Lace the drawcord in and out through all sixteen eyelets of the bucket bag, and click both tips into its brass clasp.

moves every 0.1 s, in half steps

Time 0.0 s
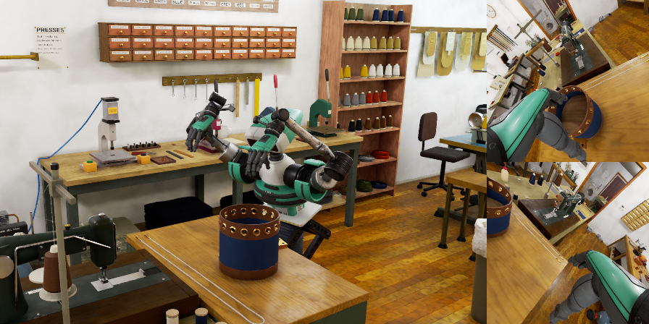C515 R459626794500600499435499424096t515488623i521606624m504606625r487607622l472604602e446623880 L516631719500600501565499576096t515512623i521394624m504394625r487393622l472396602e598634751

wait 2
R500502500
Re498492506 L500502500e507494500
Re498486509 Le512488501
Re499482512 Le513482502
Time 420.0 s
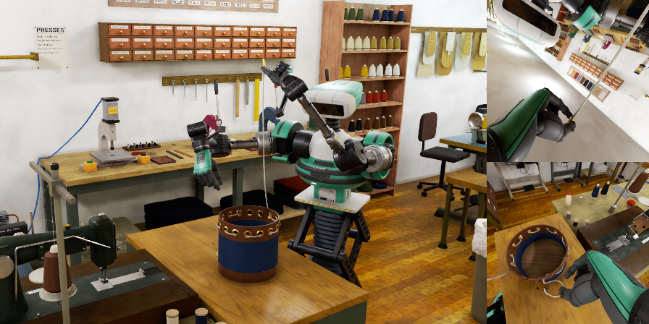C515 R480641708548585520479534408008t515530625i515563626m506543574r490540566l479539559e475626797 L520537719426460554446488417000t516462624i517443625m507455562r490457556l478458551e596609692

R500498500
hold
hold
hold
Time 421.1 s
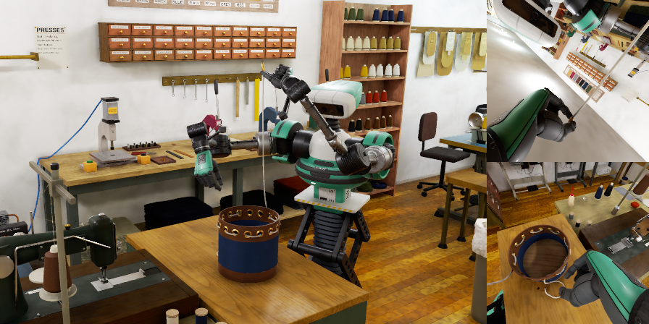C515 R481642707548585522483533407008t515530625i515563626m506543574r490540566l479539559e475626796 L520542718420468551449492415000t517463624i517443625m507455562r490457556l478458551e598611690

R522510484497478500500 L505570486495478461500
R526516482497474500500 L506582492494474455500e566526460
R529518482497474500500 L506586499493472452500e571516463
R529520485496472499500e505504476 L504588501493472452500e569510472
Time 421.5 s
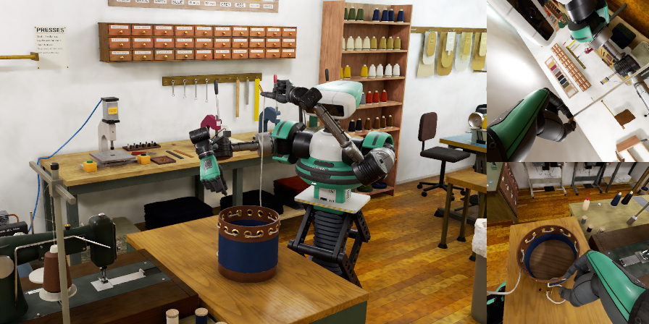C515 R486645703542586529501531405008t515530625i515563626m506543574r490540566l479539559e476628791 L520561716406499534466502406000t517463624i517443625m507455562r490457556l478458551e611617682

R526520485496472499500 L505588504494470455500e568504476
R529520485496470499500 L504592505495468456500e569496479
R532520487497470500500 L504596505497466458500e565490484
R531520489497470500500 L505598504497464458500e561486489
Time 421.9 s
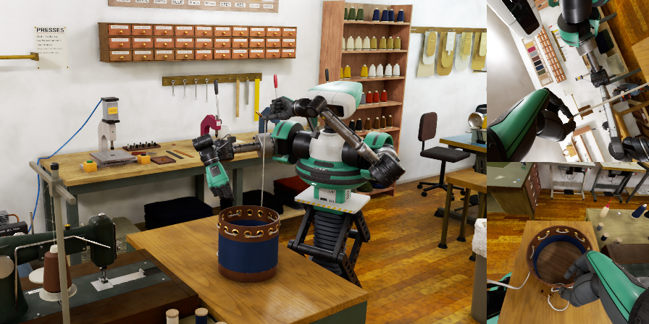C515 R492650701536587535522529407008t515530625i515563626m506543574r490540566l479539559e478629785 L521582716405531511491507401000t517463624i517443625m507455562r490457556l478458551e625617677

R533516490497470500500 L505596506496462459500e555476494
R533522493498470499500 L502600507496462462500e547472498
R532520494498470499500 L502600507496460462500e539462502
R532520497498470499500 L504602505498458463500e528456503
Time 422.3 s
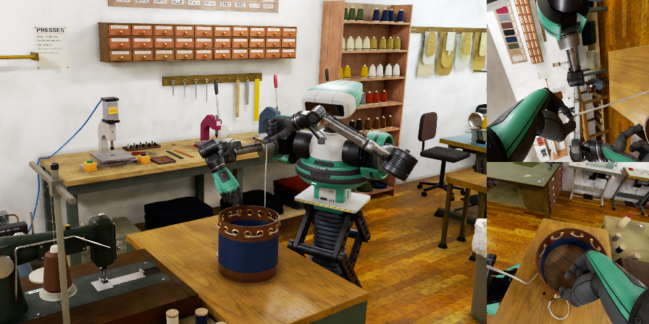C515 R499654699527587541543527414008t515530625i515563626m506543574r490540566l479539559e481630779 L522605717419556484521503402000t517463624i517443625m507455562r490457556l478458551e635611677

R532522497498470499500 L502606504498458463500
R532518497500468500500 L502606504497456465500
R532518497500468500500 L499608504497456468500
R532518497500468500500 L499608504496454469500
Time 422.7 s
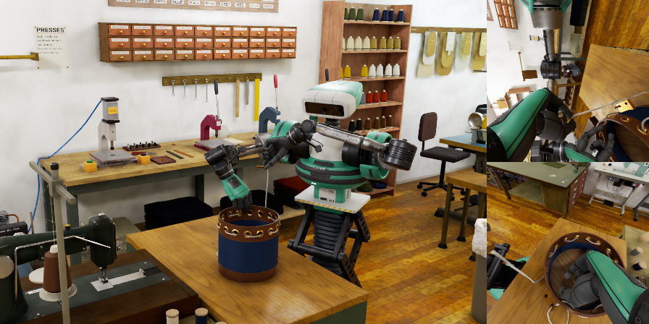C515 R505659699517587546562527426008t515530625i515563626m506543574r490540566l479539559e484632774 L523629717444573461550492414000t517463624i517443625m507455562r490457556l478458551e635603679

R531518499498468499500 L500610503496454469500e456466515
R531516499498468499500 L500610503496452472500
R534516498497470500500 L499608502496452472500
R534518498499470502500 L499606502495452474500
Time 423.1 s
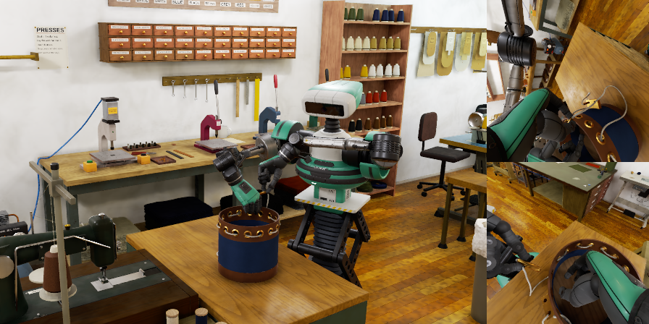C515 R512662698506588548577526442008t515530625i515563626m506543574r490540566l479539559e487634769 L524653716477580444573476436000t517463624i517443625m507455562r490457556l478458551e624598682

R530518500500472500500 L499600502495454476500e423506522
R524514498500478500500 L499580502496464482500e440504520
R516508499500486500500 L499554502498476489500
R510502500 L500526503498488496500
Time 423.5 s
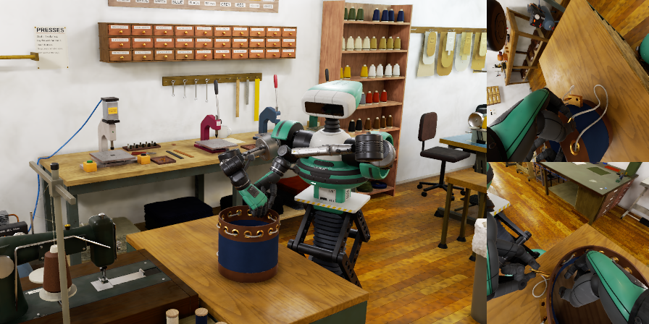C515 R516665698499588548585526454008t515530625i515563626m506543574r490540566l479539559e490634765 L525668716501580440582465455000t517463624i517443625m507455562r490457556l478458551e611600686

R504500501500498500500
L502498501t500492498
hold
R500500500
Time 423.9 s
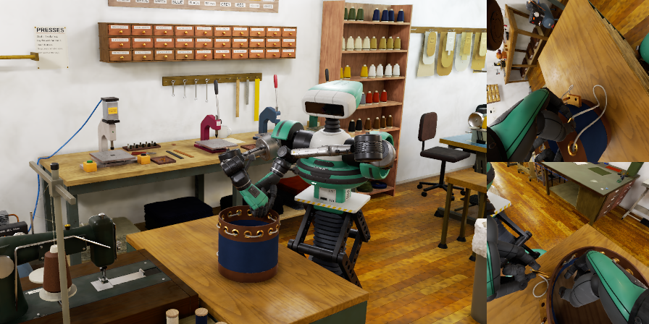C515 R516665698499588548585526454008t515530625i515563626m506543574r490540566l479539559e490635764 L525668716501579439582465455000t516463624i517443625m507455562r490457556l478458551e610600686

hold
hold
hold
hold
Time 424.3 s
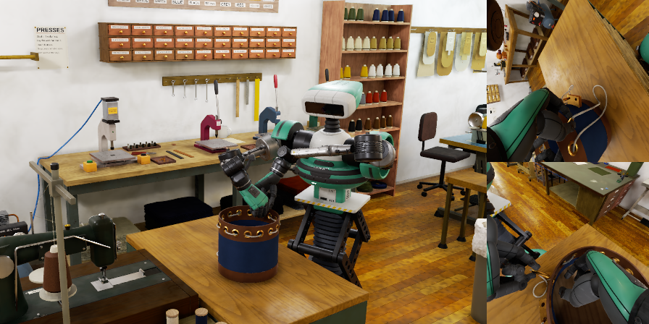C515 R516665698499588548585526454008t515530625i515563626m506543574r490540566l479539559e490635764 L525668716501580439582465455000t516462624i517443625m507455562r490457556l478458551e610600686

hold
hold
hold
hold
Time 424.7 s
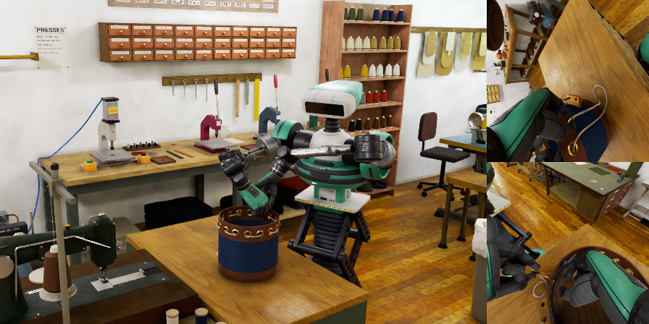C515 R516665698499588548585526454008t515530625i515563626m506543574r490540566l479539559e490635764 L525668716501580439582465455000t516462624i517443625m507455562r490457556l478458551e610600686

hold
hold
R500502503 L493498492504498498500
R502504507 L488496486508498499500
